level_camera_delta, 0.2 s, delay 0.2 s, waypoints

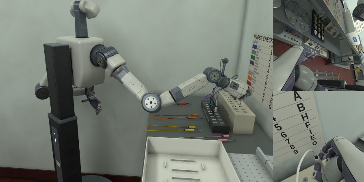R 552 391 1141, 55 65 53, 70 0 -72, 2, tips 18 34 106, 19 57 107, 7 46 62, -11 43 55, -22 42 50. L -299 576 1449, -24 3 -97, -87 -46 20, 96, tips 15 12 123, 21 -106 124, 4 -106 125, -13 -107 122, -28 -104 102. Base. Camera 591, 0 31 95, 100 -1 0

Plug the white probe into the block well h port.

R504502503500500500499t501508497i502491494m500500500r501500501l500500501 L500500500501500500500 B500500500
